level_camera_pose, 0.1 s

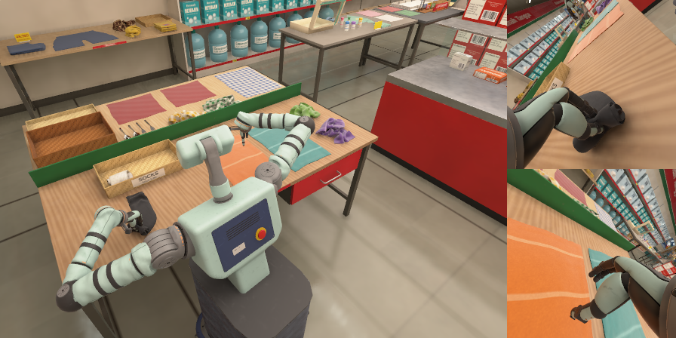R -46 912 1334, 0 100 0, 9 0 100, 59, tips 12 3 104, 18 75 106, 3 75 106. L -494 1035 850, 2 100 5, -34 6 -94, 4, tips 11 -27 105, 19 -43 106, 1 -44 106. Base. Camera 1814, 0 64 77, 100 0 0
R488728584500600500509500600059t500500500i500500500m500500500 L377759463502600505466506406004t500500500i500500500m500500500 B500500500

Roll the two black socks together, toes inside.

R488728583500600500509500600060 L377757463498600495466495406000t505464482i496523487m504512494
